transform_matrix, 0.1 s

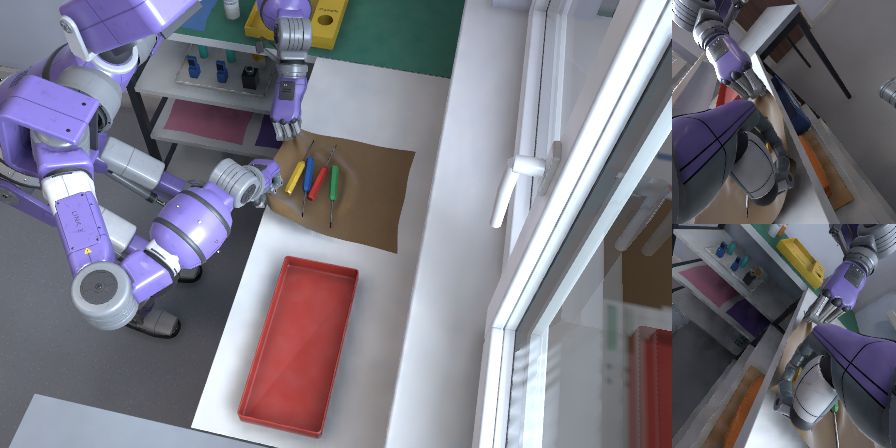R 428 -78 792, 15 3 -99, -2 100 3, 0, tips 18 41 105, 19 54 107, 7 44 69, -10 40 62. L 431 99 793, 15 -3 -99, 0 100 -3, 0, tips 18 -40 106, 19 -53 107, 7 -44 69, -10 -40 61. Camera 758 -858 1970, -12 53 -84, 97 23 1
right matrix: -0.988 -0.018 0.153 0.428 -0.014 1.000 0.028 -0.078 -0.153 0.026 -0.988 0.792; gripper: 0.000; thumb: 0.018 0.041 0.105; index: 0.019 0.054 0.107; middle: 0.007 0.044 0.069; ring: -0.010 0.040 0.062
left matrix: -0.989 0.000 0.151 0.431 -0.005 0.999 -0.032 0.099 -0.150 -0.033 -0.988 0.793; gripper: 0.000; thumb: 0.018 -0.040 0.106; index: 0.019 -0.053 0.107; middle: 0.007 -0.044 0.069; ring: -0.010 -0.040 0.061

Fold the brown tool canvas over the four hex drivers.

right matrix: -0.989 -0.018 0.149 0.427 -0.014 1.000 0.028 -0.078 -0.150 0.025 -0.988 0.793; gripper: 0.001; thumb: 0.019 0.049 0.101; index: 0.020 0.046 0.103; middle: 0.007 0.044 0.067; ring: -0.010 0.041 0.059
left matrix: -0.989 0.000 0.147 0.430 -0.005 0.999 -0.032 0.100 -0.147 -0.033 -0.989 0.794; thumb: 0.019 -0.049 0.101; index: 0.021 -0.044 0.102; middle: 0.007 -0.044 0.066; ring: -0.010 -0.040 0.058
